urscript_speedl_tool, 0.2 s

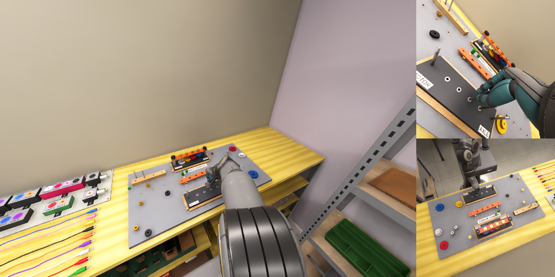R 13 541 438, 0 100 0, -44 0 90, 0, tips 13 31 104, 20 42 105, 5 41 104. Base. Camera 625, 0 55 83, 100 0 0

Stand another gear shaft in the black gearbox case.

speedl(in_tool([0.000, 0.000, 0.000, 0.00, 0.00, 0.00]), a=5)
rq_move(228)
set_thumb([-0.003, -0.011, 0.000])
set_index([0.000, 0.000, 0.000])
set_middle([0.007, 0.028, 0.002])
set_base([0.000, 0.000, 0.00])
